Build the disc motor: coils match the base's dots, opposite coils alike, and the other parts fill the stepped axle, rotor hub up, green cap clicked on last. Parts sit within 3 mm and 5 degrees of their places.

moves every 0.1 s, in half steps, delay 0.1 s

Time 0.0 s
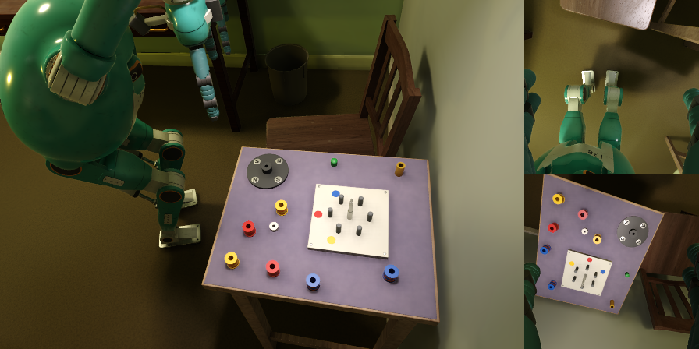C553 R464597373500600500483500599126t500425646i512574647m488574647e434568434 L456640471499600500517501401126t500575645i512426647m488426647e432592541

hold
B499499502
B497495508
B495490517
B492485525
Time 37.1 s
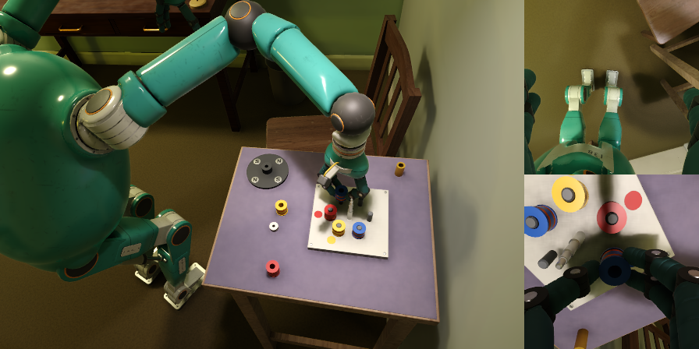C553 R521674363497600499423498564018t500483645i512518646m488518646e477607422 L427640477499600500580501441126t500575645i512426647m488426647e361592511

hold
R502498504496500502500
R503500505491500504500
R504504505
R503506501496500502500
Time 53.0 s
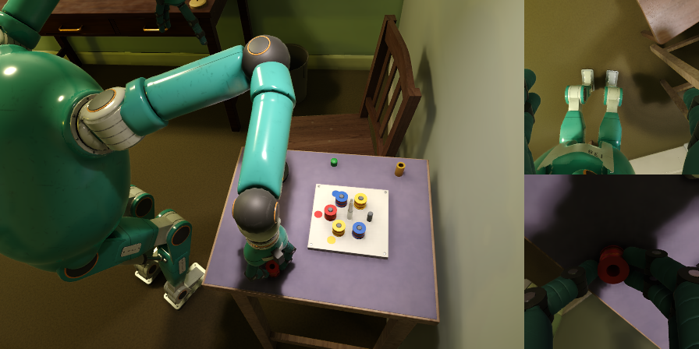C553 R481684326500600500576500565020t500481646i512518647m488518647e487611398 L427640477499600500580501441126t500575645i512426647m488426647e361592511

R509482505500502500500t500513495
R527464514500506500500i500490496m500489496
R547446524500512500500
R567432534500516500500
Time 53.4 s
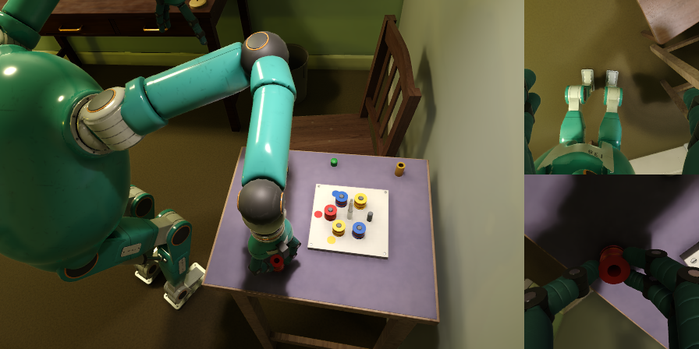C553 R485678328500600500578500562018t500482645i512518646m488517647e486611400 L427640477499600500580501441126t500575645i512426647m488426647e361592511

R581426539500522500500
R586430541500526500500
R586440541500526500500
R586456541502528499500
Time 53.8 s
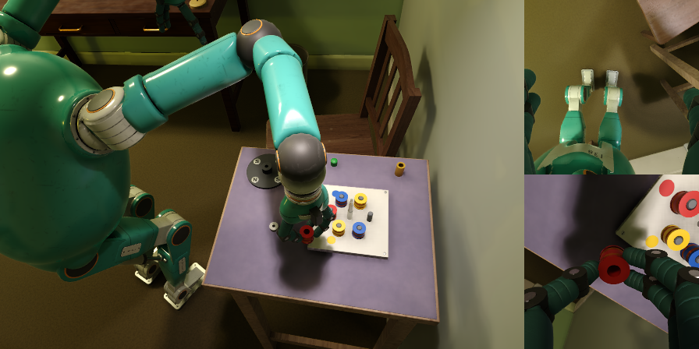C553 R502663336500600500588501548018t500482645i512518646m488517646e484609408 L427640477499600500580501441126t500575645i512426647m488426647e361592511

R586474541502528499500
R586490541500528500500
R584502542499526498500
R581520539499522498500
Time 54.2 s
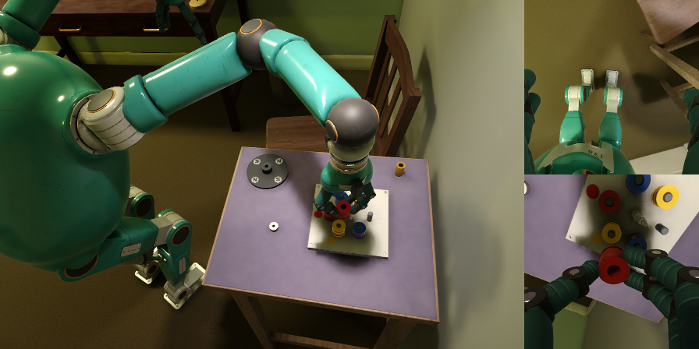C553 R521658345499600500595501530018t500482645i512518646m488517646e484609409 L427640477499600500580501441126t500575645i512426647m488426647e361592511

R569534533501518497500
R548548521501512497500
R528552513499508498500
R512542507
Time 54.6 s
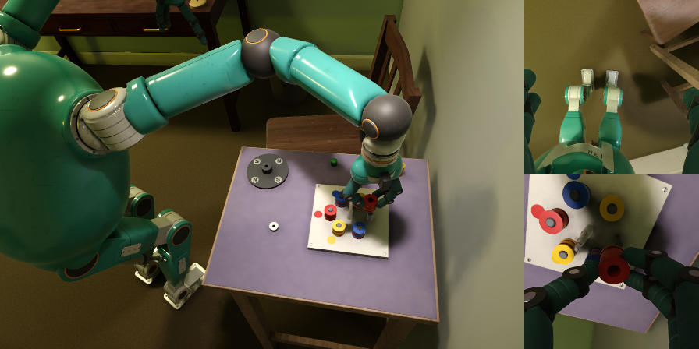C553 R534667352500600500598500519018t500482645i512518646m488517646e485614408 L427640477499600500580500441126t500575645i512426647m488426647e361592511

R503528501
R497514499502500499500
hold
hold
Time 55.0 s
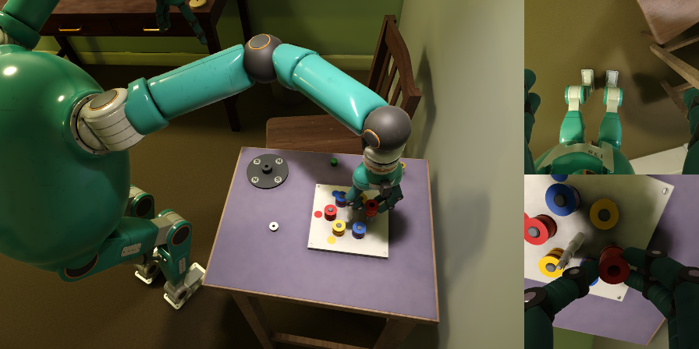C553 R534672352500600500598500518018t500482645i512518646m488517646e485617408 L427640477499600500580500441126t500575645i512426647m488426647e361592511

hold
R502500499
R502504499496500497500
R502508499
R500510500
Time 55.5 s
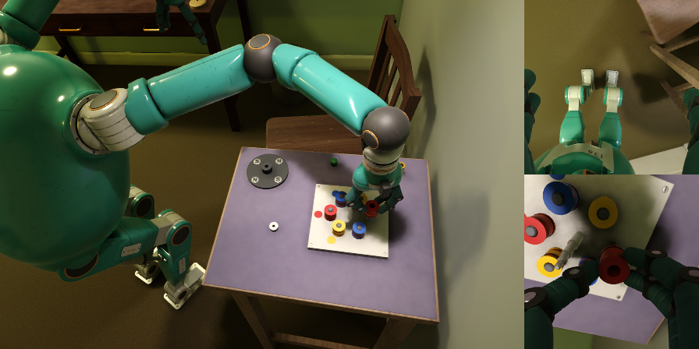C553 R535673352501600499598499517018t500482645i512518646m488517646e485618408 L427640477499600500580501441126t500575645i512426647m488426647e361592511

R500510500
R500510500
R500510500
R500510500
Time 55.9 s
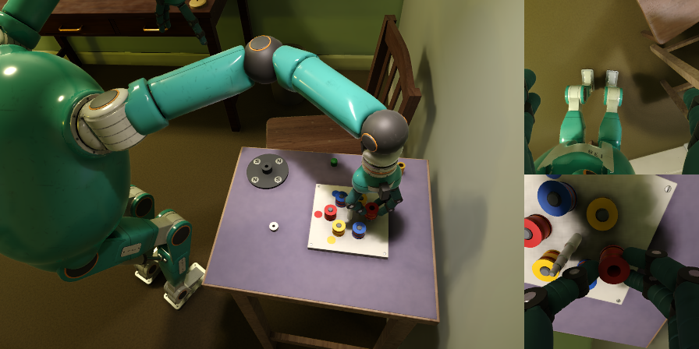C553 R535675352501600499598499518018t500482645i512518646m488517646e485619409 L427640477499600500580501441126t500575645i512426647m488426647e361592511

R500510500
R500510500
R500512500
R500512500
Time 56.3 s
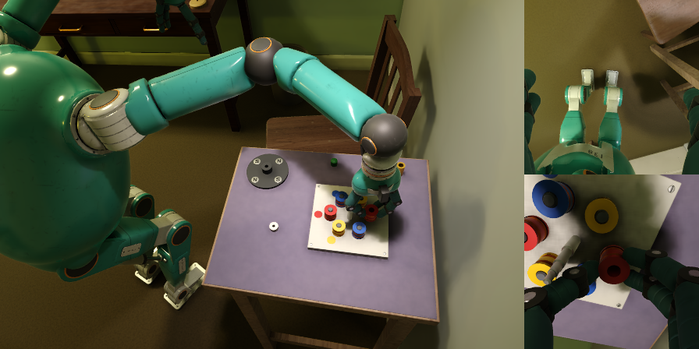C553 R535677352501600499598499518018t500482645i512518646m488517646e485620409 L427640477499600500580501441126t500575645i512426647m488426647e361592511

R500510500
R500508500
R500510500
R500510500
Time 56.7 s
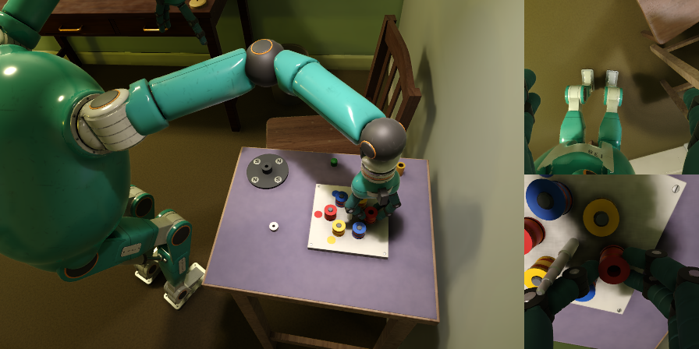C553 R535679352501600499598499518018t500482645i512518646m488517646e485621409 L427640477499600500580501441126t500575645i512426647m488426647e361592511

R500508500
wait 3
R500500500t500506498i500495499m500495498
R500502500t500499500i500499500m500499500
Rt500499500i500502500m500502500
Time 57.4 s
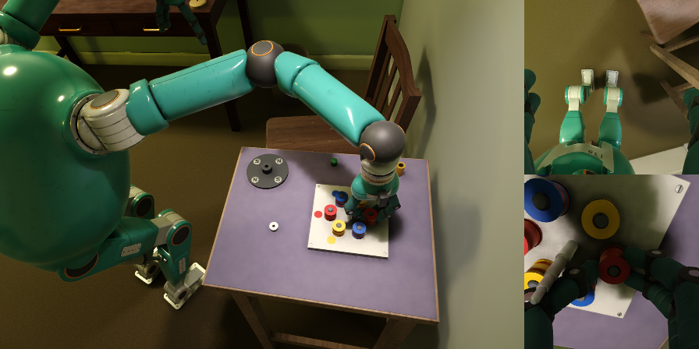C553 R535681352501600499598499518018t500482645i512518646m488517646e485622409 L427640477499600500580501441126t500575645i512426647m488426647e361592511

Rt500498500i500503500m500503500
Rt500497500i500504500m500504500
R500498500
R500488500t500497500m500503500
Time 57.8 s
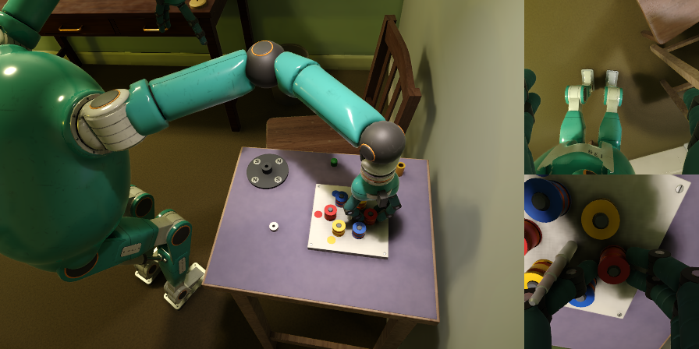C553 R535681352501600499598499518025t500479646i512521646m488521647e485622409 L427640477499600500580501441126t500575645i512426647m488426647e361592511

R500472500
R500452500
R502436504i500501500
R508438512500496500500
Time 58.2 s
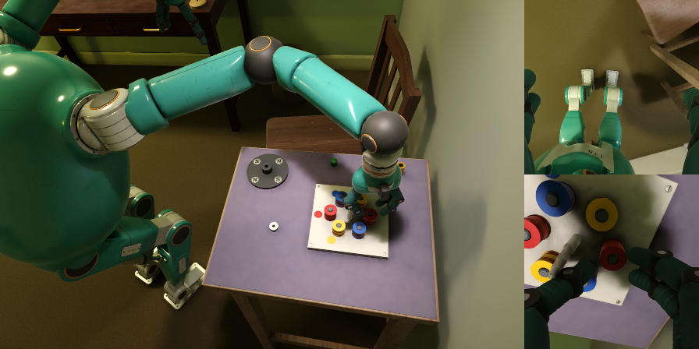C553 R535673352501600499598499517029t500476646i512522647m488523647e485619409 L427640477499600500580501441126t500575645i512426647m488426647e361592511

R518448524500492500500
R534468548500484500500
R549488570501478502500
R560498582501474502500
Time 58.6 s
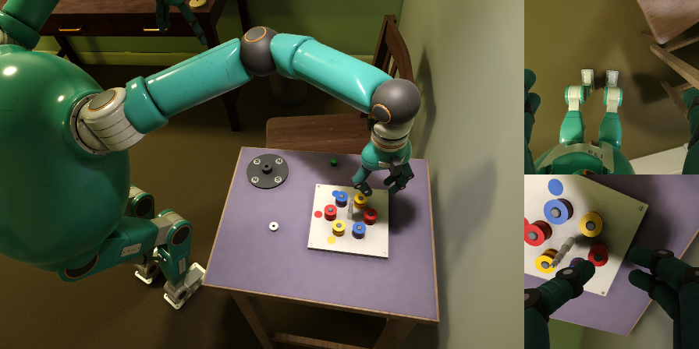C553 R540664360501600499597499526029t500476646i512523647m488523647e484614410 L426640477499600500580501441126t500575645i512426647m488426647e361592511

R560502584501474502500
R558514583500474500500
R553528574502476499500
R540546556502482499500
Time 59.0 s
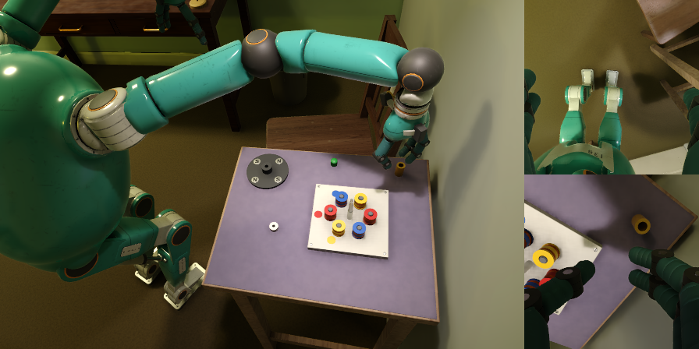C553 R552666378500600499590501544029t500476646i512523647m488523647e485615409 L426640477499600500580500441126t500575645i512426647m488426647e361592511

R525556533502490499500
R511548514
R504532505502498499500
R500516500
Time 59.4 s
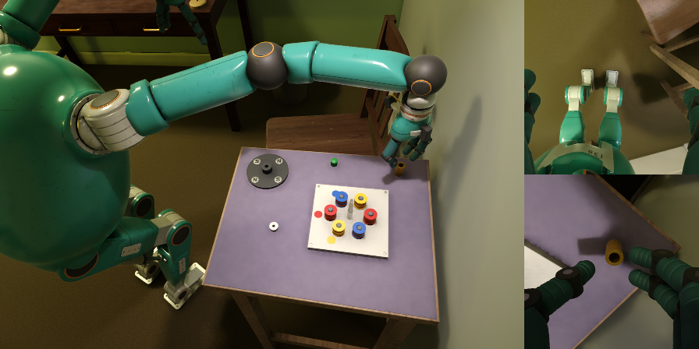C553 R557676384500600500587500550029t500476646i512523647m488523647e486621407 L427640477499600500580501441126t500575645i512426647m488426647e361592511

R499506498500500500500
hold
hold
R502508499t500502500i500499500m500499500
R502518499t500506498i500496499m500495499
